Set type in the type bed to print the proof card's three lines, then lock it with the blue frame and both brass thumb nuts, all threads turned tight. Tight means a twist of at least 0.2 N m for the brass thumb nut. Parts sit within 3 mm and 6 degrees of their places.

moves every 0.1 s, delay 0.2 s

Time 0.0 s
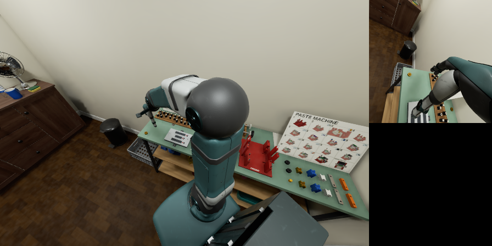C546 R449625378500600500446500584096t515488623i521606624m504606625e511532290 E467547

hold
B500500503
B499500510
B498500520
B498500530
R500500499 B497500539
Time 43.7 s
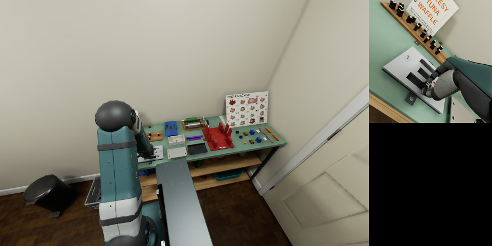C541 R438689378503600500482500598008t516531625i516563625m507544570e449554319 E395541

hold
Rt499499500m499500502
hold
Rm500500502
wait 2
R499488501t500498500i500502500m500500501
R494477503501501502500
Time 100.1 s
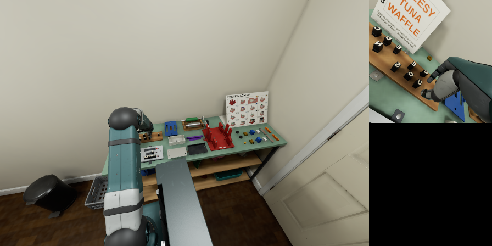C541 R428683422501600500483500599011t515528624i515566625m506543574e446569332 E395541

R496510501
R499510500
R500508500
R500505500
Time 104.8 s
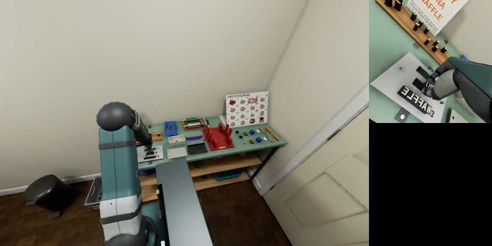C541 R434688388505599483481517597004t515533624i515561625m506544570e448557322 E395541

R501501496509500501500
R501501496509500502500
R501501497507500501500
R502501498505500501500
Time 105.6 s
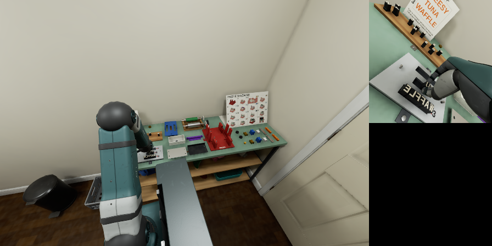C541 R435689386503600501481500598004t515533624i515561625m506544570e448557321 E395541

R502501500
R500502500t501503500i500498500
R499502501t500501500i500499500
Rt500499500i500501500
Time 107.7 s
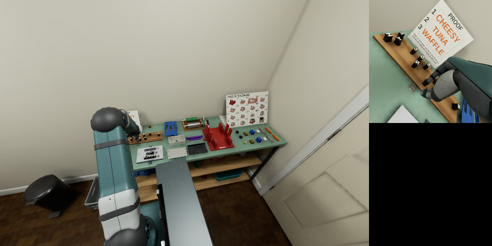C541 R403682413503600500465501594011t515528625i515566626m506544574e435568328 E395541

R490499507
hold
R499500500500500500500
hold
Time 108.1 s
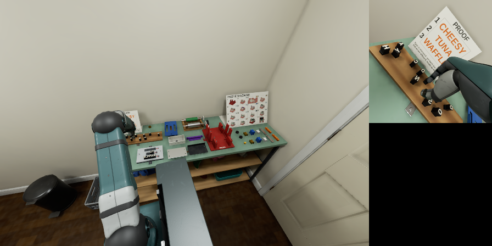C541 R396682419502600501462500593011t515528625i515566626m506543574e432572330 E395541

hold
R494501500500499500500
R487503501500498500500
R484506501500498500500
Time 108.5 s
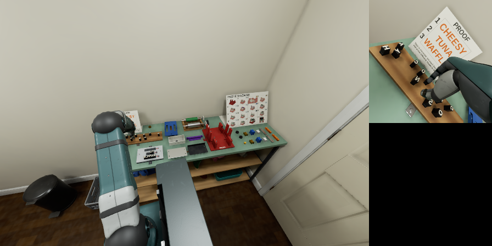C541 R394682419502600501462500592011t515528625i515566626m506543574e432572330 E395541

R485508501500498500500
R490508500
R496509499
R499509500
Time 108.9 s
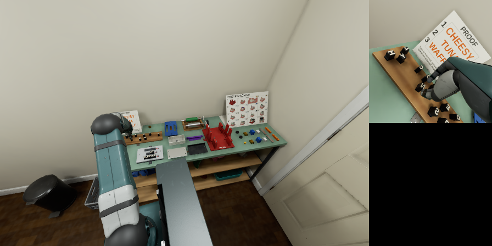C541 R389685419502600500459501591011t515528625i515566626m506543574e429576331 E395541

R500508500
hold
hold
R500500500t500506500i501494500
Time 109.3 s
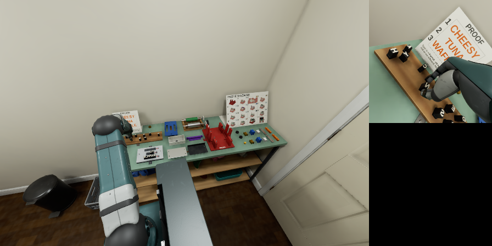C541 R389688419502600501459500591011t515528625i515566626m506543574e428578332 E395541

hold
Rt500506500i501494500
Rt500506500i501494500
Rt500504499i500496499
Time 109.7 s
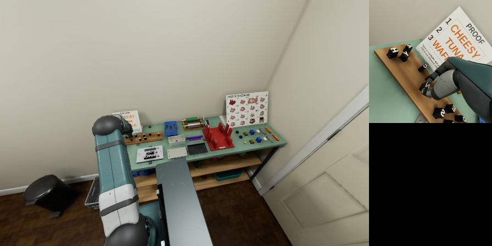C541 R389688419502600501459500591005t515532625i516561626m506544574e428578332 E395541

Rm500500498
Rm500500497
hold
hold
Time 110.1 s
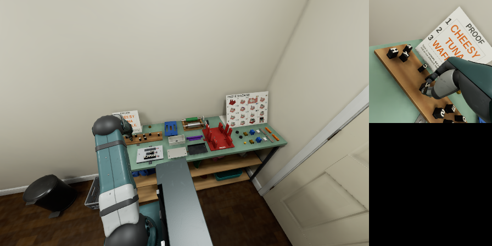C541 R389688419502600501459500591004t515533625i515560626m506544572e428578332 E395541

R500489500
R503479499m500500498
R516479493500502500500
R530484487500504500500
R539492483500505500500
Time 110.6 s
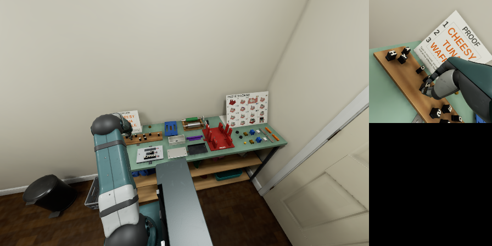C541 R390683419502600501459500591004t515533625i515560626m506544570e431573330 E395541

R544498482500506500500
R546501481500507500500
R546501481499507500500
R543503483499506499500
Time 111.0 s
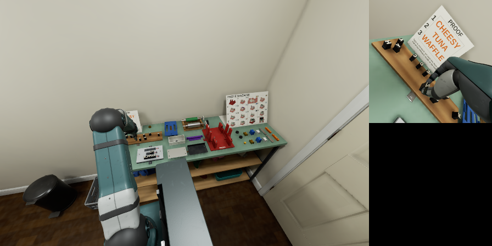C541 R407680411502600501467499595004t515533625i515560626m506544570e439563325 E395541

R538505485500506499500
R529505489500505500500
R520503493500503500500
R511502497
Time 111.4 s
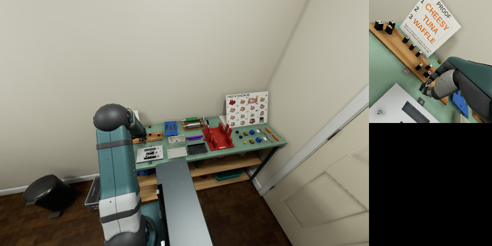C541 R424681404502600501477500597004t515533625i515560626m506544570e445559323 E395541

hold
R501500500499500500500
hold
hold
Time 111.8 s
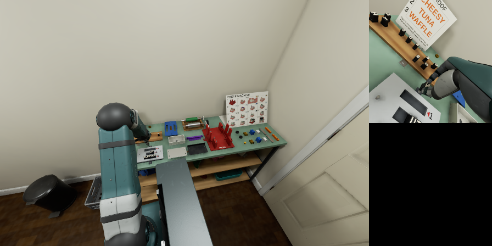C541 R428682403502600501478500598004t515533625i515560626m506544570e446559323 E395541

R502501491497501500500
R504502480494501500500
R505503472492501499500
R506504468491502499500
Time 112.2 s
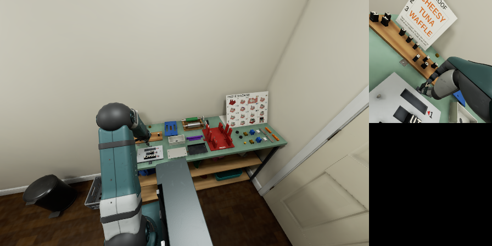C541 R429682400502600497480503598004t515533625i515560626m506544570e446557321 E395541

R505507475491501499500
R503508485493501499500
R501508494
R501506498
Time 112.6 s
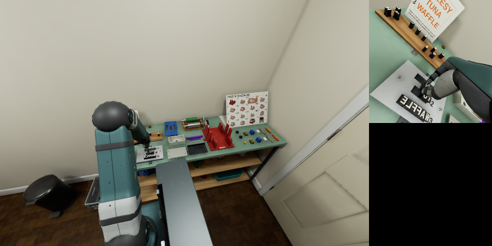C541 R431685388504599485481515597004t515533625i515560626m506544570e447555320 E395541

R500504500
R500504500
hold
R500501501
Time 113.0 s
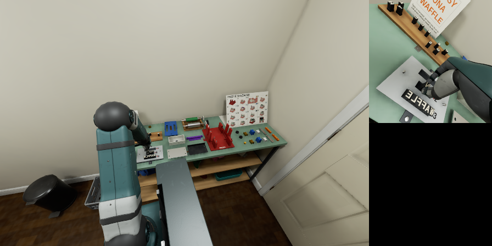C541 R431687387503599483482517597004t515533625i515560626m506544570e447557321 E395541

hold
R500500501
R500501500503500500500
R500501498507500501500
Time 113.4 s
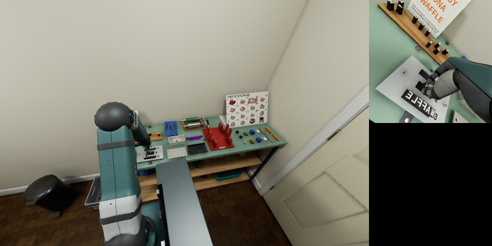C541 R431688387504599483482517597004t515533625i515560626m506544570e447557321 E395541

R500501496509500502500
R501501496509500502500
R502501497508500501500
R503501498505500500500
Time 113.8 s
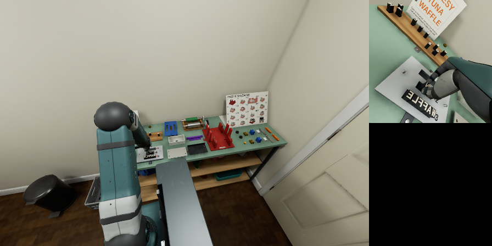C541 R431688386502600493481507598004t515533625i515560626m506544570e447556321 E395541

R504501499503500500500
hold
R501502500
R500502500t500503499i500497499
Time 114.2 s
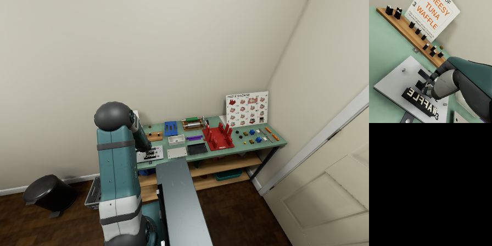C541 R432689386501600501481500598004t515533625i515560626m506544570e447556321 E395541

R500501501t500501500i500499500
Rt500499500i500501500
R500500501t500497500i500503500
Rt500496500i500504500
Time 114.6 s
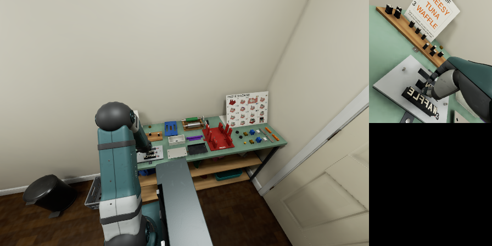C541 R432689386501600501481500598005t515532625i515561626m506544570e447557321 E395541

hold
Rm500500501
Rt500500499i499500500m500500502
Rt500501499
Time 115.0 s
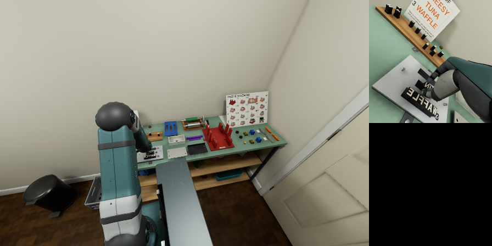C541 R432689387501600501481500598010t515528625i515564626m506544570e447557321 E395541

Rm500500502
Rt500501500i500499499m500500502
R499498500t500499500i500501499m500500502
R498488500m500500502
R494480503i500502500
R478483511499499503500t500499500
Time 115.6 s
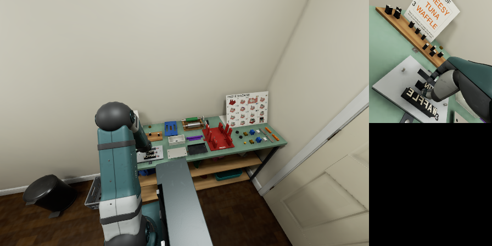C541 R432687386501600501481500598010t515529624i515564625m507544573e447556320 E395541

R460492520499499505500
R452498525500499505500
R451500525500499506500
R451500524499500506500
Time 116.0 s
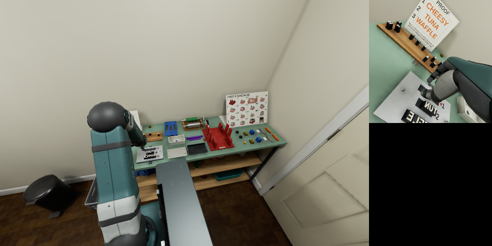C541 R418683394495600500480500598011t515528624i515565625m507544574e442557320 E395541

R451500524499500506500
R451500524500501506500
R451500524500501506500
R451500524499501506500
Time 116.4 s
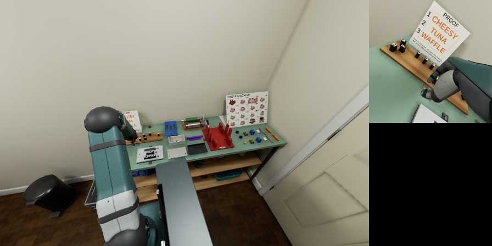C541 R396683405487599498480499598011t515528624i515565625m507544574e433564325 E395541

R452500524499502506500
R455500522499502506500
R461500519499502505500
R471500514500501504500
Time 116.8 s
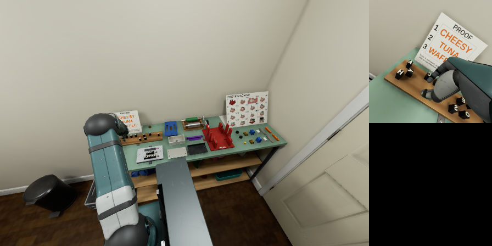C541 R375683416479598496483500598011t515528624i515565625m507544574e425575329 E395541

R482500509500501503500
R492499504
R498500501
hold
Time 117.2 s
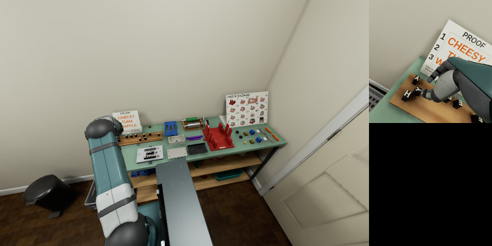C541 R366683420475597496484500599011t515528624i515565625m507544574e421581331 E395541

hold
R493500502500499500500t500501500
R486501505500498500500
R482503506500498500500
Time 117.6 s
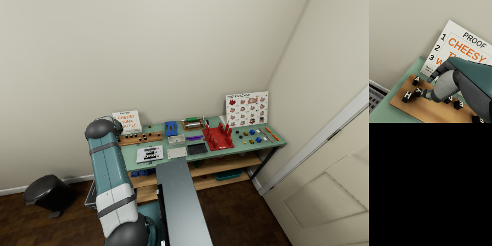C541 R365683421475597496484500599011t515528624i515565625m507544574e421582331 E395541

R482505506500498500500
R488507503
R495509501
R499509500t500499500
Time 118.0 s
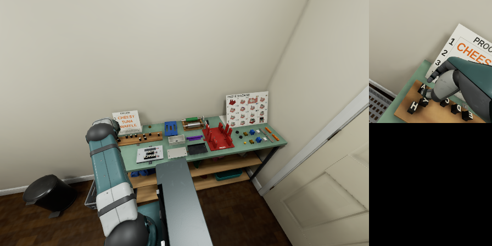C541 R358685423475597495481501598010t515529624i515565625m507544574e418588333 E395541

R500509500
hold
hold
hold
